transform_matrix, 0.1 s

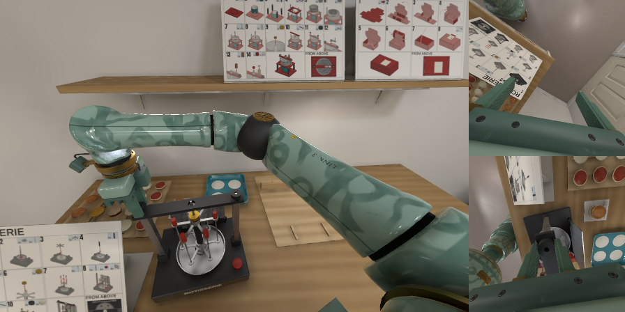R 442 72 1218, 0 0 -100, 97 -23 0, 28. L 450 601 1352, 0 0 -100, -1 100 0, 110. Base. Head -25 34. Camera 107 -37 1545, 76 -35 -55, -42 -91 0
right matrix: 0.227 0.974 0.002 0.442 0.974 -0.227 0.004 0.072 0.005 0.001 -1.000 1.218; gripper: 0.028
left matrix: -1.000 -0.008 -0.001 0.450 -0.008 1.000 0.004 0.601 0.001 0.004 -1.000 1.352; gripper: 0.110
base: 0.000 0.000 0.000
head: -0.431 0.585

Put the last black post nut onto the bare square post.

right matrix: 0.227 0.974 0.002 0.443 0.974 -0.227 0.004 0.072 0.004 0.001 -1.000 1.216; gripper: 0.018
head: -0.432 0.586
